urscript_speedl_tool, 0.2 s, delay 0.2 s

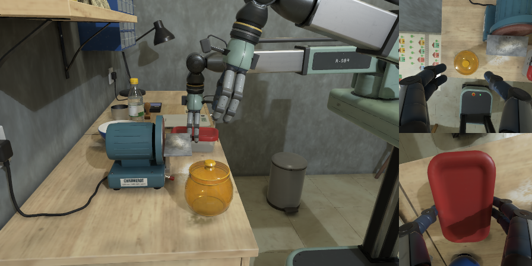R -12 353 896, -1 100 1, -7 1 -100, 91, tips 0 -57 145, 12 51 146, -12 51 146. L 46 166 562, -29 95 -7, -8 5 100, 69, tips 0 44 145, 12 -43 147, -12 -43 146. Camera 418, 1 37 93, 100 -2 0

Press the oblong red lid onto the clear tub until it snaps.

speedl(in_tool([0.000, 0.000, 0.000, 0.00, 0.00, 0.00]), a=5) # right
rq_move(67) # right
set_thumb([0.000, -0.106, 0.000]) # right
set_index([0.000, 0.086, 0.000]) # right
set_middle([0.000, 0.086, 0.000]) # right
speedl(in_tool([0.000, 0.000, 0.000, 0.00, 0.00, 0.00]), a=5) # left
rq_move(112) # left
set_thumb([0.000, 0.000, 0.000]) # left
set_index([0.000, 0.000, 0.000]) # left
set_middle([0.000, 0.000, 0.000]) # left
